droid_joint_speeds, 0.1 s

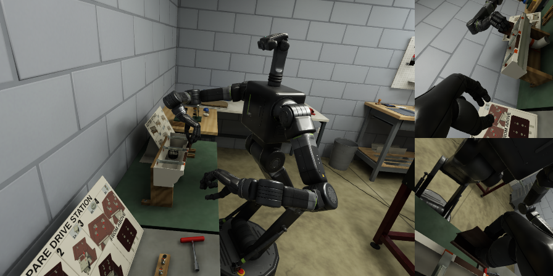R joints 75 27 -72 91 117 -91 -99, 377 -28 297, 6 25 -96, -94 35 3, 0, tips 16 38 125, 26 49 125, 4 50 124, -13 49 122, -28 49 109. L joints -4 45 28 102 109 -73 -90, 418 379 300, 64 -30 -71, -15 85 -50, 22, tips 15 -28 125, 24 -65 126, 6 -65 126, -10 -40 66, -22 -39 59. Torso joints 351. Base. Camera 637 971 772, -30 -87 -40, -95 28 9

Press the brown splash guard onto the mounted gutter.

[0.17, -0.61, -0.27, -0.79, -0.13, -0.34, -0.46, 1.00, 0.000, 0.000, 0.000, 0.000, 0.000, 0.000, 0.000, 0.000, 0.000, 0.000, 0.000, 0.000, 0.000, 0.000, 0.000, 0.00, 0.00, 0.00, 0.03, -0.01, 0.01, 0.03, 0.77, 0.000, 0.000, 0.000, 0.000, 0.000, 0.000, 0.000, 0.000, 0.000, 0.000, 0.000, 0.000, 0.000, 0.000, 0.000, -0.003, 0.000, 0.000, 0.00]
